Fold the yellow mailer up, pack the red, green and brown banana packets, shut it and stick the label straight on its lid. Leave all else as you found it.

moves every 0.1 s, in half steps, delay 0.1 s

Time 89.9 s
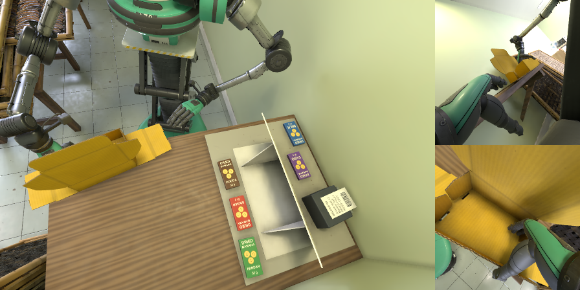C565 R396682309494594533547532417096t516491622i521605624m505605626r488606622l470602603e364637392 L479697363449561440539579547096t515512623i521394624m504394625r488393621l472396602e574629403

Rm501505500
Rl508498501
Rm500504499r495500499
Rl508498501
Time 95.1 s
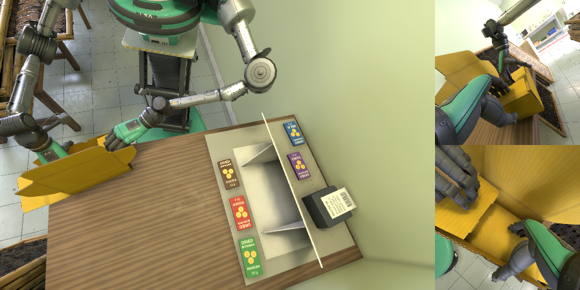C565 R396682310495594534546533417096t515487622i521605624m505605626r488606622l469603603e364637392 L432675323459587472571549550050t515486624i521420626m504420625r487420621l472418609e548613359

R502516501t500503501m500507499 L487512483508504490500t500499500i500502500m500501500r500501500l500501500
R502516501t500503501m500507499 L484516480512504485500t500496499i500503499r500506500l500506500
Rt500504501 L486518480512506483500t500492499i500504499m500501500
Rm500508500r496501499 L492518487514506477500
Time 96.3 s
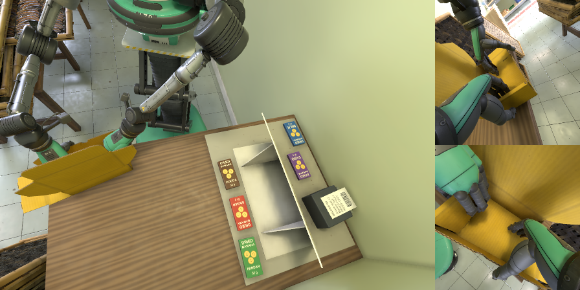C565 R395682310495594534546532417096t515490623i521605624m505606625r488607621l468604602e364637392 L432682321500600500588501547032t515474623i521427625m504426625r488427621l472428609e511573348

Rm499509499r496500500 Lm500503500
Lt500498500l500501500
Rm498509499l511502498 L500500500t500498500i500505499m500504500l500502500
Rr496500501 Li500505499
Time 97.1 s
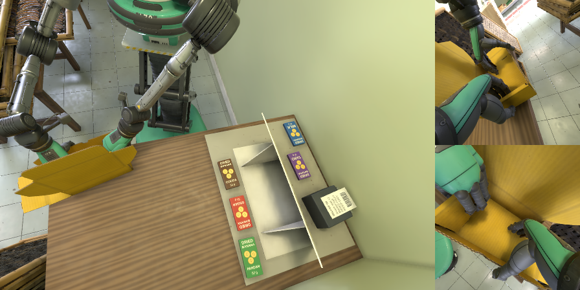C565 R396682310495594534546532417096t516491623i521605624m505606625r487608622l468604603e364638392 L433681321503600501588497547027t516470623i521429625m504428626r488427621l472432609e506569350

Rr496498500l512501499
Rt499501500m498510499 Ll500501500
Lt500499500i500505499m500504499l500502500
L502500501t500499500
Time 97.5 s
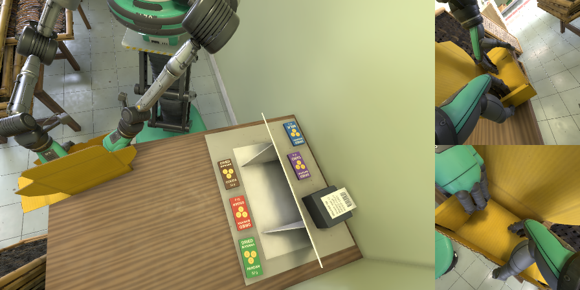C565 R396682310495594534546532417096t516491623i521605624m504606625r488607622l469603603e364637392 L433681321503600501588497547024t516469623i521430626m504430625r488427621l472433609e506569350

Rm498510499 L504500501t500498500i500505499
L502500501l500501500
Rm497511499l512502498 Lt500498500i499506499m500504500
L501502503499502502500t500497499i499507499m500504499e521512494
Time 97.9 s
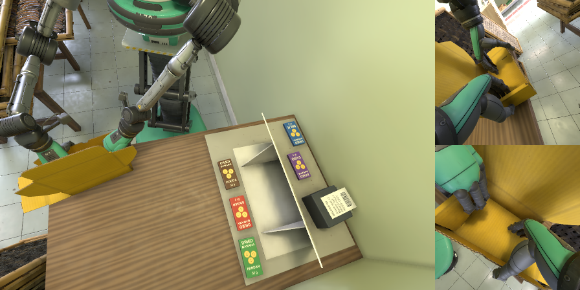C565 R396682310495594534546532418096t516491623i521605624m504605625r488606622l469602603e364638392 L433681321503600501588497547021t516467623i521431626m504431625r488427621l472435609e506569349

Rl512503497 L501502503499502504500t500496499i499508499m500505499r500501500l500501500e539526490
Rr496501500 L504502501498500506500t500495498i500508498m501505498l500502500e544532490
Rt499499501l512502498 L504502501498500506500t500494498i500509498m501505499e543530491
Rt500499500m497511498 L504500501498500506500t500494498m500506498r500501500e540528495
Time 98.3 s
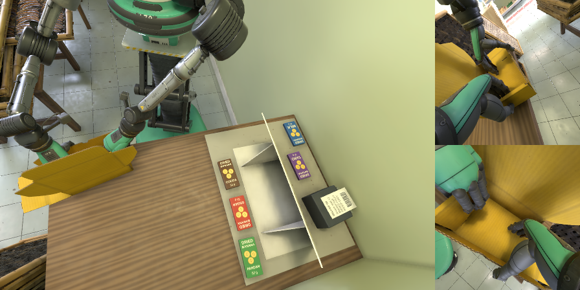C565 R396682310495594534546532417096t515492623i521605624m504606626r488607622l468603603e364638392 L433681321500600500588500547018t516465622i521432626m504432625r488427621l472436609e512573348

R499516502 L504500501498500506500t500494498i500511497e537526496
Rt500502500m497512498r496499500 L504502501498500506500t501492498m500507498r500501500e533530496
Rt500503501 L504500501498500506500t501491497i500512497r500501500l501502499e532526498
Rt500501501 L504500501497500508500t501491497r500502500e530524500
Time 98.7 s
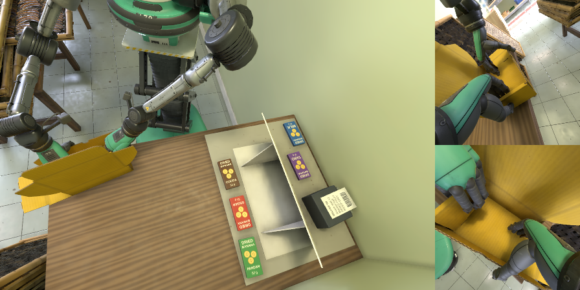C565 R396682310495594534547532418096t515490623i521605624m504606626r488608621l468603603e364638392 L434681321497600498588504547016t516463622i521433626m503432625r488428621l472437610e519578347

Rt500499501 L504500501497500508500t501489496i499513496m501508497e532526500
Rt500499500l513500499 L504498501498500506500t501488496i499514496m500509497l500501500
L502498501498500506500t502487496r500502500
Rl513499500 L502498501t502487495i500515495m500509497
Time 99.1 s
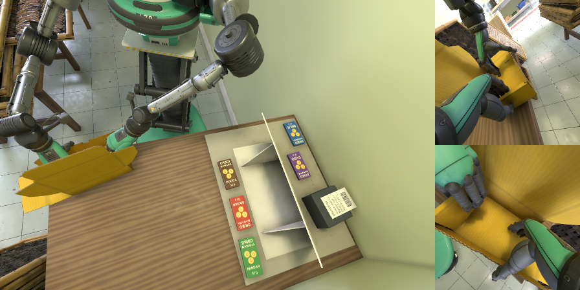C565 R396682310495594534547532418096t515487623i521605624m505607625r488607621l468604602e364638392 L434681321493600496588508546015t516463622i521433626m504432626r488430621l472437609e524583347

Rt500503500l513499499 Lt502485494i500516495m501509497r500502500l501502500
Lt502484494m501510497r500502500
Rt500503500 Lt502483494i499517495r500502500
Rt500503501m496512498 Lt502482492m500511496r500503500l500503499
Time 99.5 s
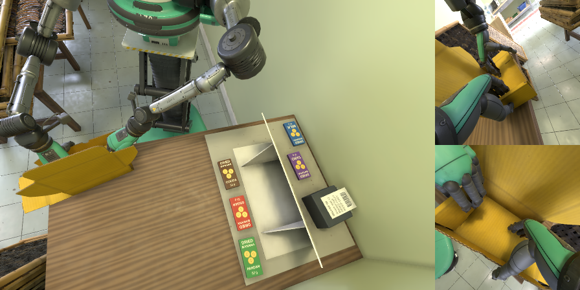C565 R396682310495594534547532418096t516490623i521605624m505606626r488607621l469602604e364638392 L434681321491599495588510546014t516462622i522433626m504433626r488432621l473437610e526584347

Lt502481492i499518494
Rm496512497l512502498 Lt503479491i499520494m501512496r500503499
Rt499502501
Rm495512497l511503498 Lt503477489i499520493m501513495r500503499
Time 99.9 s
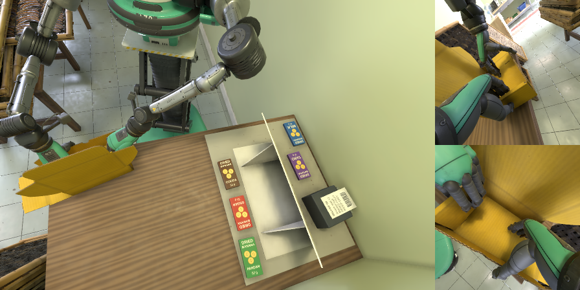C565 R396682310495594534547532418096t516491623i521605624m504607625r488607621l469602604e364638392 L434681321491599495588510546014t516462623i521434626m504433626r488434621l472437609e526584347

Rt499502500
R497514501t499502500m496508499l511502498 Lt503475488i499521492
R497516503m496506500l511503498 Lt503474487
R497516503t500501500m497503500l510503497
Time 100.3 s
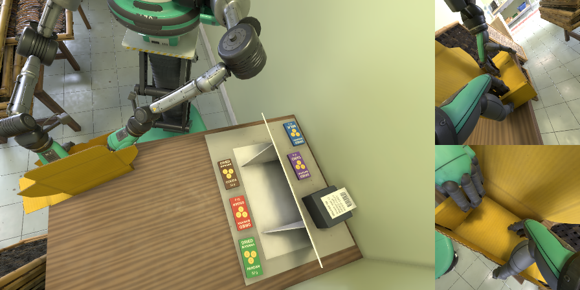C565 R396682309495594534547532418096t515491623i521605624m503613623r488607621l469602604e364638392 L434681322491599495588510546012t517462622i522435626m504435626r488435621l472438609e526584347

Rt500501500m498501501r495499501l510504497
Rm498500501l510504497
Rt500502501m499499502 Lt503475488r500502500
Rm499497502l510505497
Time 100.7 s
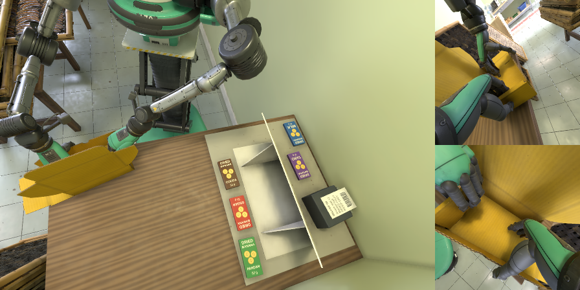C565 R396682309495594534547532418096t515492623i521605624m502613624r487608621l469602604e364638392 L434681322491599495588510546007t517461622i522439625m504438624r488436621l472439609e527584347

Rm499496502r496498501
R496518505t500502500m500495502r496497501l509505496 Lt503476489i498515495m500507498r500502500l500502500
Rt500501500m500494503
Rm500493503l509506496 L497500497501498498500t502482492i499512496m500505498l501502500
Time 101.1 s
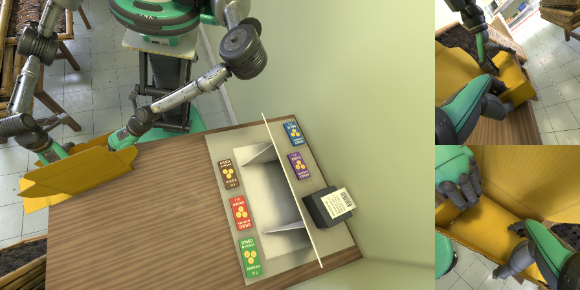C565 R396682309495594534547532418096t515491623i521605624m503612624r487607622l469601604e364638392 L435681322491599496588510546004t517459622i521441625m504440624r488438621l472439609e527584347

Rt500501501m500492503l508507495 L496504494501498496500t501486495i500509497m500503499
Rm500491503 L496506494502498494500t501489496i500507497
R496520505m500489503l508507495 L498508495504500495500t501491497i499506498m500502500
Rt501502500m500488503 L498512495504500493500t501492497i499505498m500501499l500501500
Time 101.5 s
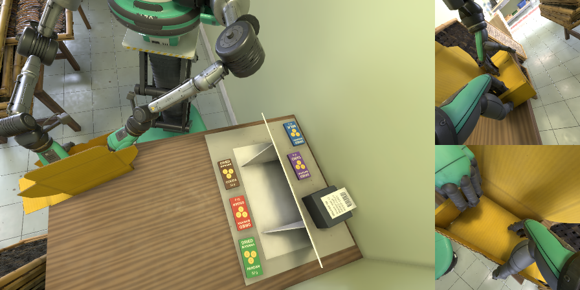C565 R396682309495594533547532417096t515490623i521605624m503612624r487607622l469602603e364638392 L434681322493600497588507547005t516460622i521441625m504440624r488439621l473440609e524583347

Rm501487503l509506496 L498514495504498493500t501493498i500504499m500501500
Rm501486503 L498516495503498492500t501494498e477498499
Rm501487502l508506496 L498518495503498492500t501494498i500503499r500499500e484504499
Rr496499500 L497516497m500500499e484504499
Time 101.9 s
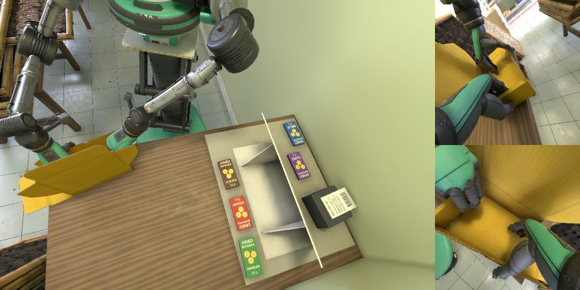C565 R396682309495594534546532417096t516492623i521605624m504606625r487606622l469602603e364638392 L434682322498600499588502548006t517461623i521441625m504440625r488439621l473440609e520579347

L499512497503500497500t500493498e492502499
Rl508506495
R497518503m499497501 Lm500501500
Rl508505497 Li500502500
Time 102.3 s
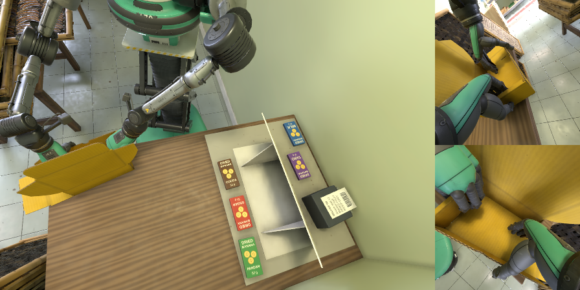C565 R396683310495594534546532417096t516492623i521605624m505602625r487606622l469603603e364638392 L434683322500600500588500548006t516461623i521441624m504440624r488438621l473440609e518579347

Rm499499501r496501499l509504498 L499508497t500496499i500501500
Rm499500502l509503498 L497510497t500499500m500500499
Rm499501502l510502498 L498510495t500501500i500500499m500499500r500499500l500499500e507518498
Rt499501501m499502502l509504497 L496510494t500501500i500498500m500498500r500498500l500498500
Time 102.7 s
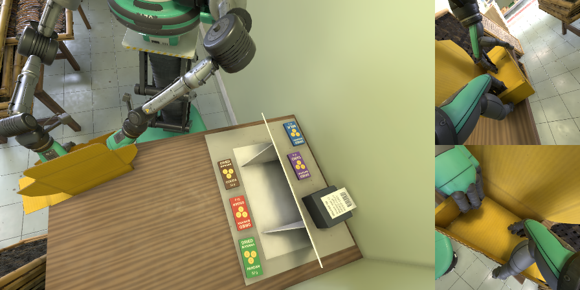C565 R396683310495594534546532417096t516492623i521605624m504602625r487606621l469603603e364638392 L434684322500600500588500548006t516462623i521440625m504440624r488438621l473440609e518580347

R497520503t499501500m499503501r496501500 L497492497500496500500t500502499i500497500m500497500r500497500l500497500e519512500
Rm499504501r496502500 L496450505500490500500i500497500m500496500r500497500l500497500e535492503
R497518503m499505500 L505422510500488500500t500507500i500494500m500494500r500494500l500491500e537464509
Rm499506500 L522432516t499509501m500495501r500496501l500491500e540456512
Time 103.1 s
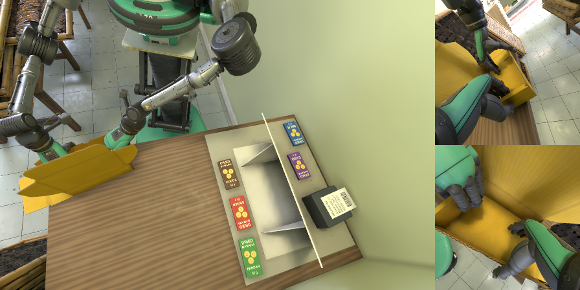C565 R396683309495594533546532417096t515492623i521605624m504601626r487607621l469603603e364638392 L434677323499600500585501552013t516465622i521438624m504436624r488435621l473437609e522581347

Rt500498500m499507500r497500500 L526458515500498500500i500495501
Rt500496500m498508500l509503498 L520494511t499505501m500498501r500499501
Rt500496500m498509500 L508512501
Rm498509499l510502498 L503518497t500502501i500499500
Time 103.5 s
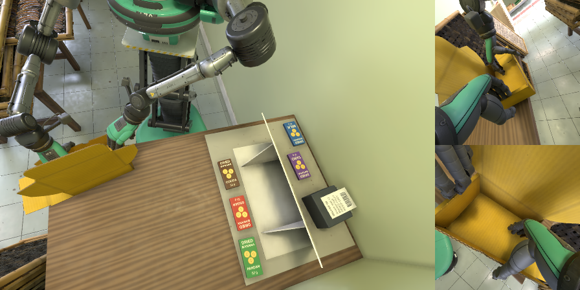C565 R396683310495594534546532417096t515489623i521605624m504602626r487608621l469603603e364637392 L438670326499600500584501554027t515474624i521432625m504432625r488431622l473429609e529575349

Rm499510499r497499501l509503498 L503522497
Rm499511499 L504528499
Rm498512499 L506530500i500497501
Rm498512499 L508530501
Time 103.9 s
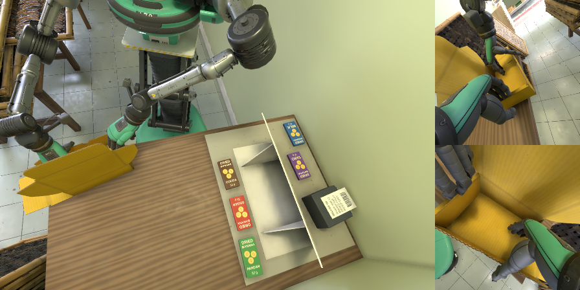C565 R396683310495594534547532418096t515487623i521605624m504602626r487608621l469603603e365637392 L438671326497600499584503554028t515475625i521433624m504432625r488431622l473429609e530577349

Rm498513498r497498501l510501499 L506530500i500496502m500499501
Rm498514498r497497501
Rm498515498l510500499
Rt500502501l510501499 Li500495503m500498501
Rm498516498r497497501
Rl510499500 L505524498t500501500i500493503m500497501r500499500l500499500
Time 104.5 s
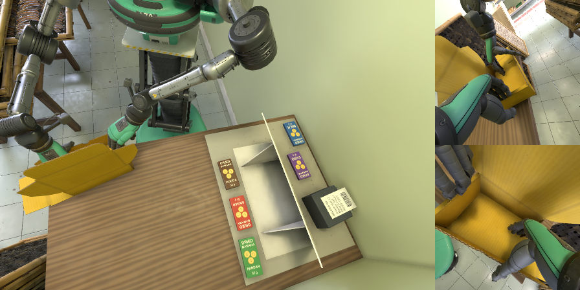C565 R396683310495594534547533418096t515487623i521605624m504603626r487608622l469603603e365637392 L438671326497600499584504554028t515475625i521433624m504432625r488431622l473429609e531578349

Rm498517497l510500499 L501510496m500497501
Rm498518497 L493498489503502492500i501492502m500498500
L480494478502508494500i501493501m500500499e471484499
Rm498520496 L472500476501510496500e470498494
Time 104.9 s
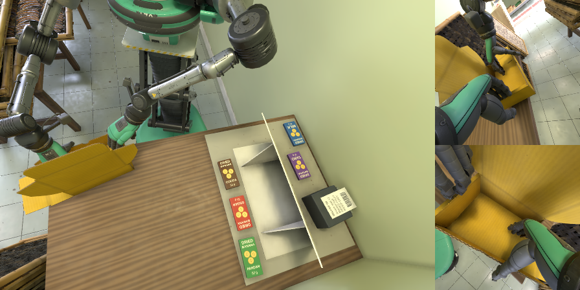C565 R396683310495594535547533418096t515488623i521605624m504602626r488607622l469602603e365637392 L438670326498600500585501553031t515476625i521431627m504429626r488430622l473428609e530576349

Rm498521496 L481518483501508498500i500502499
Rm498522495l509502498 L491534490i499504498
Rr497499500l509503498 L498544495i499504498
Rm498523495 L499540496t500495500i500509499m500504500r500505500l500504500
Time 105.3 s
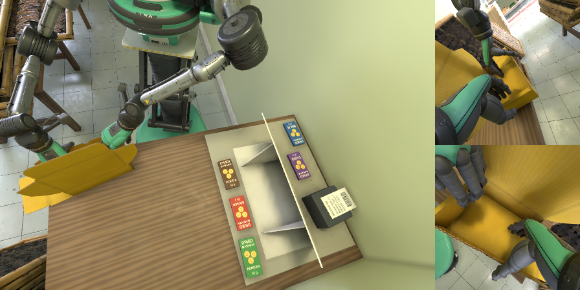C565 R396683310495594534547533418096t515488623i521605624m504603626r488606622l469602604e364637392 L434673322500600500587500548032t515476625i521428626m504430625r488430622l473428609e525578348

Rm498523494 L499526496i500505500l500505500
Rm498524494l508503498 L499516496t500495500i500505500m500504500r500506500l500505500
Rl509502499 L499510496t500495500i500505500m500505500r500506500l500505500
Rt499500500m497524494l508502498 L499510496t500495500i500505500r500506500l500505500
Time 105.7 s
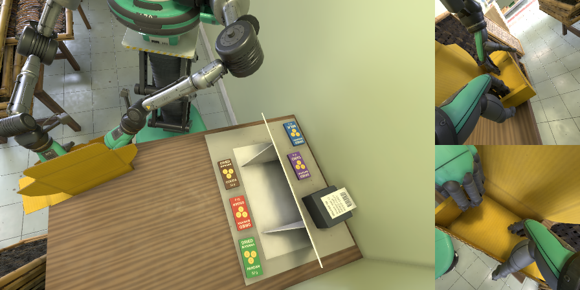C565 R396683310495594534547533418096t515489623i521605624m504604625r488606622l469603603e364637392 L434679322500600500588500548023t515472625i521435625m504433625r488435622l473432609e524583347

Rt500499500m497525494 Li500505500m500505500r500506500l500505500
R496518499506500502500m497525493l509501499 Lt500495500i500505500m500505500r500503500l500505500
R491516495502498507500 Lt500495500i500501500m500505500r500500499l500505500
R484512492500496513500m497526493r497499500l509500500 Lt500495500m500505500l500505500
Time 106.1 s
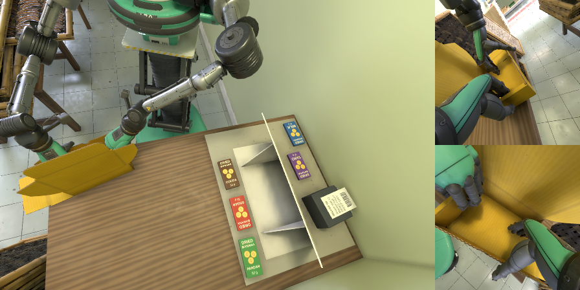C565 R396683310494594534547533418096t515488623i521605624m505604625r488607621l469603603e364637392 L434680322500600500587500548012t515467625i521440626m504439625r488440622l473438609e524584347

R480510491497496514500m496523494l508501499 Lt500495500m500499500l500505500
R479508499498498512500m495519495r497500500 Ll500499500
R478508514497500508500m494513496 Lt501489496i500507498m500504498l500501500
R476506526499502502500m494506498l506501499 Lt502477490i499514495m500508497r500502499l500503499
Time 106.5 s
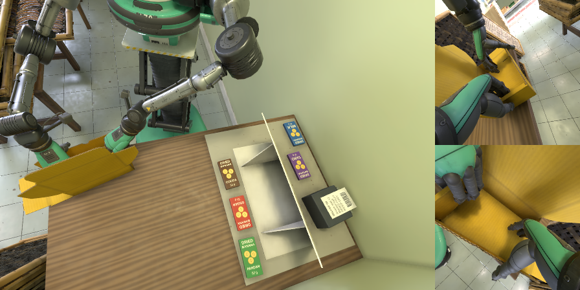C565 R393682309486594530547533418096t515488623i521605624m506620622r487606621l472603603e363637392 L434680322500600500588500548008t515463625i521440626m504439626r488440621l472442610e524584347

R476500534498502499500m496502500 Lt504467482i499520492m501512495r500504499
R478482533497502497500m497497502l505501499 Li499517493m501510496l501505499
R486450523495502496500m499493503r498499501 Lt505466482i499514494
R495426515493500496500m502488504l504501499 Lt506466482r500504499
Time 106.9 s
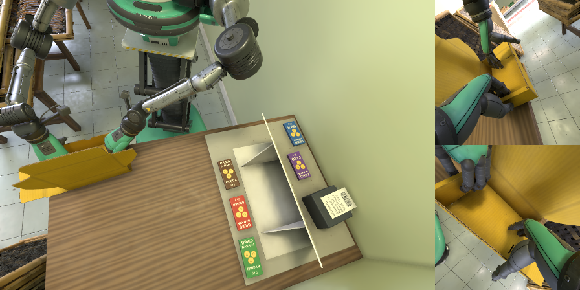C565 R388681314486595527547530417096t515488623i521605624m500625621r487607621l472603603e357637400 L434680322500600500588500548004t514462624i522445624m505442625r488440621l473439610e524584347

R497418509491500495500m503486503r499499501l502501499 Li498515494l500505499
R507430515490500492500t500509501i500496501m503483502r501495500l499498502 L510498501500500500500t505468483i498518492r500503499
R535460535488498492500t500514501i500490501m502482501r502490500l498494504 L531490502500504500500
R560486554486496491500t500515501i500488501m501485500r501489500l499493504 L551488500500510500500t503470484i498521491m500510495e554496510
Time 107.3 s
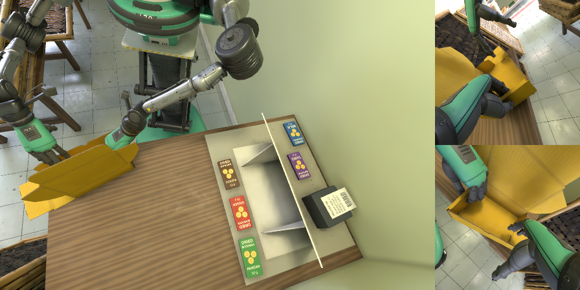C565 R388666317490597520548523415096t515490623i521604625m503609625r486606622l474603603e352633403 L435680322500600500588500548003t517459623i522441626m505441625r487442621l473444609e525584347

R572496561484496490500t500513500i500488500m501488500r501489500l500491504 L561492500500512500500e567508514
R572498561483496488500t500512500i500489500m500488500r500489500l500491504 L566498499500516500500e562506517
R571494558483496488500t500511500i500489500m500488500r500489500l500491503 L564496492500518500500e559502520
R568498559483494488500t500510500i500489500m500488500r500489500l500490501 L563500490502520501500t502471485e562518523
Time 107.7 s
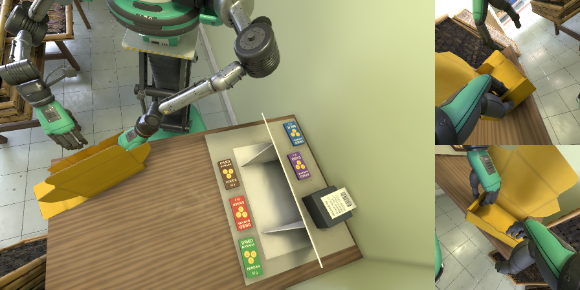C565 R403663329497600508552509415067t515507624i521589626m504591625r488591622l473593608e350635414 L447678321500600500592500540003t517459623i520440626m504442625r487443620l473445609e537583350

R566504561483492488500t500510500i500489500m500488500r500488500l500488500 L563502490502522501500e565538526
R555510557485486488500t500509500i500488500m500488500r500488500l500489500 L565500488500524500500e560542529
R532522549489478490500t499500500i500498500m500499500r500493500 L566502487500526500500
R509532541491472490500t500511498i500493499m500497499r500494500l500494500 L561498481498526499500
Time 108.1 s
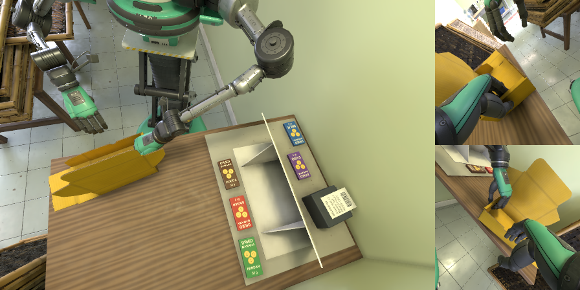C565 R417664341505600496557494418040t515520624i521575626m504576625r487577622l473578609e349637426 L460679319500600501597500526003t517459623i520440626m504442625r487443620l473446609e551590355

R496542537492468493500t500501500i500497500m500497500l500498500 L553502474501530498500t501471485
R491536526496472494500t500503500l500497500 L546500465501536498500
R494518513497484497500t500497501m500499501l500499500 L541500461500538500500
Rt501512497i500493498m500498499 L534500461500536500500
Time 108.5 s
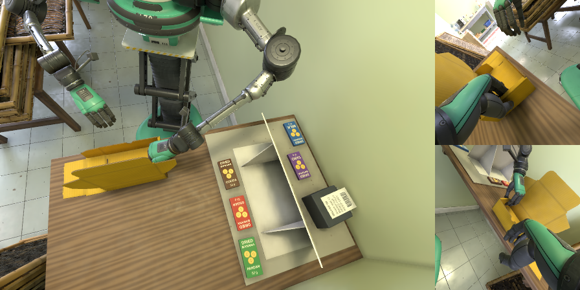C565 R418671348511599491573486433032t515524624i521570626m504572625r487571622l473574609e344630435 L472678314500600501600500504003t517459623i520440626m504442625r487443620l473446609e556597360

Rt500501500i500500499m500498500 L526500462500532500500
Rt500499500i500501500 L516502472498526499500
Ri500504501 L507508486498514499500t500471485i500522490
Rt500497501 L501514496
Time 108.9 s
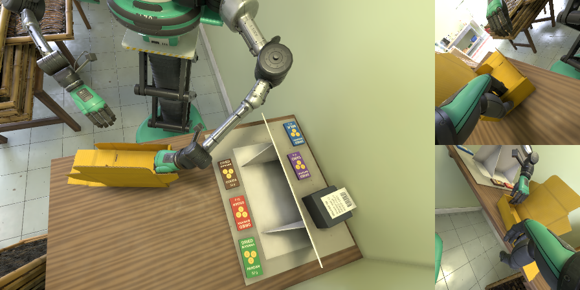C565 R418672348512599491574485435027t515527624i521568625m504570625r487571622l473573609e343629435 L478678306500600501598500481003t517459623i520440626m504442625r487443620l473446609e552601357

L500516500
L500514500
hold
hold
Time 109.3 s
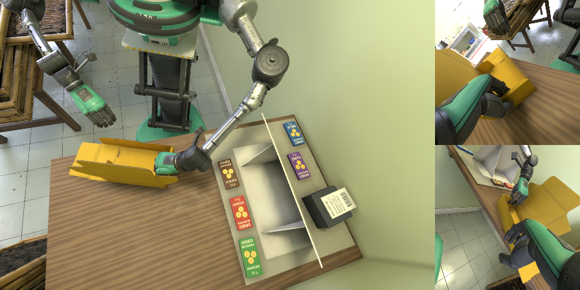C565 R417672349512599491574485435031t515524625i521570625m504570625r487571622l473573609e344629435 L478680305499600500598501480003t517460623i524441626m504442625r487443620l473445609e551603357

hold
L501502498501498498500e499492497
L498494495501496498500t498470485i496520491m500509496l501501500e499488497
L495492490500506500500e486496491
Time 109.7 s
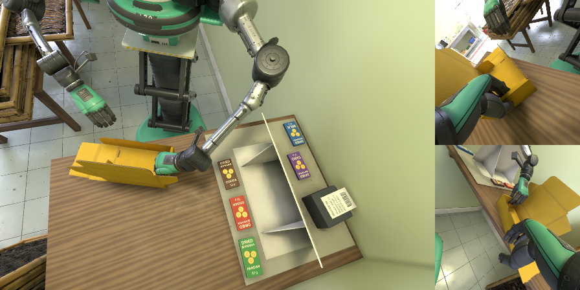C565 R417672349512599491574485435031t515524625i521570625m504570625r487571622l473573609e344629435 L478680305500600500598500481003t517460624i524441625m504442625r487443620l473445609e551602357

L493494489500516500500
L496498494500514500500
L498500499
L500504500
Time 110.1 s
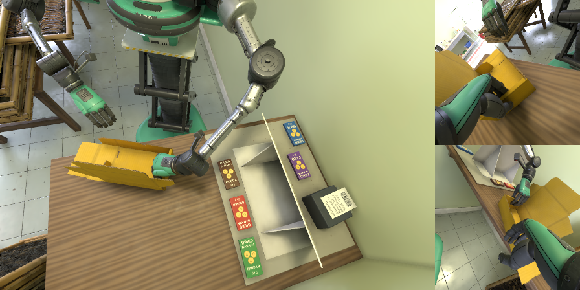C565 R417672348512599491574485435031t515524625i521570625m504570625r487571622l473573609e344629435 L477679303500600500596500473003t515460623i519441625m503442625r487443620l473445609e547602355

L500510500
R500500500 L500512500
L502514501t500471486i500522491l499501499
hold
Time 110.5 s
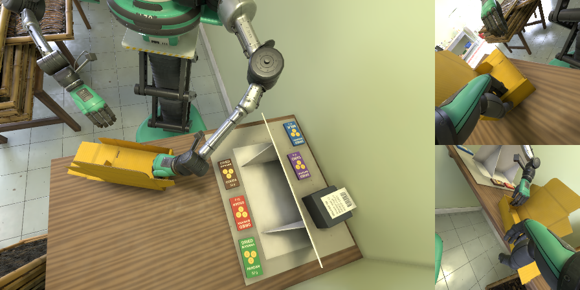C565 R417672349512599491574485435031t515524625i521570625m504570625r487571622l473573609e344629435 L477680303500600500596500473003t515460623i519441625m503442625r487443620l473446609e547603355

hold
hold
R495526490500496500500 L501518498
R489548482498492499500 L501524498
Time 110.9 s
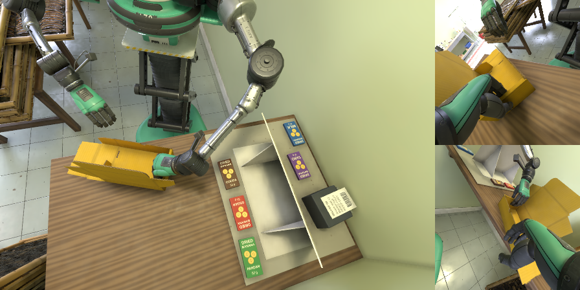C565 R417672349512599491574485435031t515524625i521570625m504570625r487571622l473573609e344629435 L477680304500600500596500473003t514460623i516441625m503442625r487443620l472446608e547603355

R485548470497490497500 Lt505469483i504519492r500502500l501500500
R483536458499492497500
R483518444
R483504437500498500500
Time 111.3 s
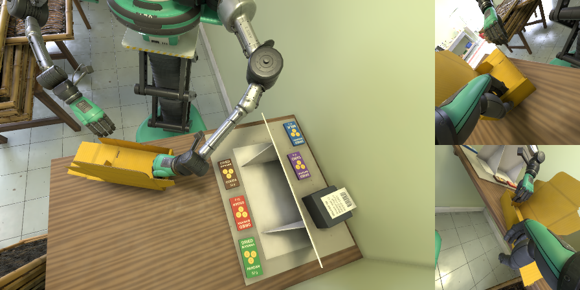C565 R414681342514599490578483440031t515524625i521570625m504570625r487571622l473573609e346632432 L477681303499600499596501473003t517459623i522441626m504442625r487444621l473446608e547603355

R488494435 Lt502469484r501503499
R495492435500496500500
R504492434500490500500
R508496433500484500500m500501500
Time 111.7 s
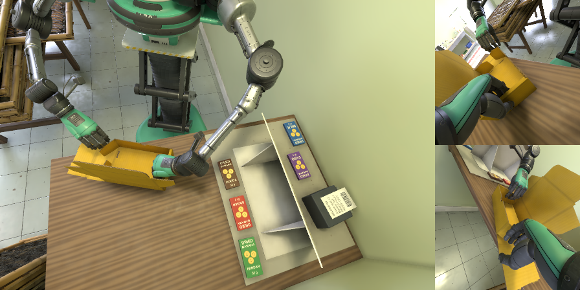C565 R412680329514599491579483442030t515524625i521570625m504569625r487570622l473573609e350637422 L477681303499600499596501474003t518460623i523441625m504443625r488444621l473446608e547603355

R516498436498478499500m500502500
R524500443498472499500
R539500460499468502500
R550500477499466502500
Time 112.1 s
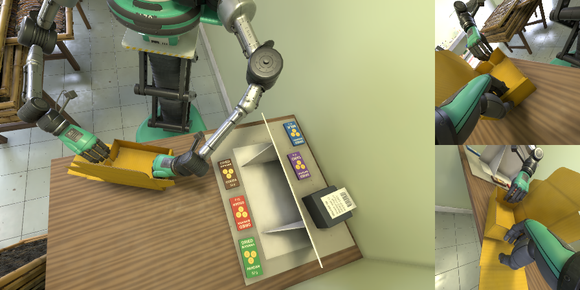C565 R416680316516598493589483457031t515524625i521569625m504570625r487570622l473573609e357640407 L477681303499600499596501474003t518460623i523441625m504443625r488444621l473446608e547603355

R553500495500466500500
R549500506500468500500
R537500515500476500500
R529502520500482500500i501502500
